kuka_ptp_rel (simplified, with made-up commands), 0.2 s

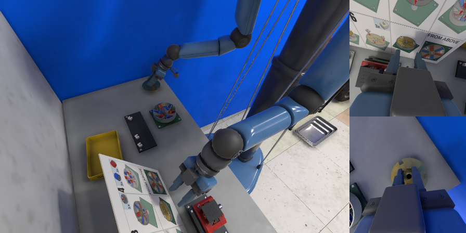R joints 23 -12 96 0 -47 -1, 454 -375 45, 55 -23 -80, -38 -92 0, 24. L joints 5 3 94 0 -59 0, 592 261 125, 61 6 -79, 9 -100 -1, 40. Torso joints 845. Base. Camera 681 405 681, -29 -58 -76, -90 43 1

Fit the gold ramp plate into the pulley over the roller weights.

R: PTP_REL {A1 1.72, A2 0.01, A3 7.32, A4 7.26, A5 -10.11, A6 -13.25}
R: GRIP(13.9)
L: PTP_REL {A1 -0.04, A2 0.07, A3 -0.11, A4 -0.05, A5 0.01, A6 0.05}
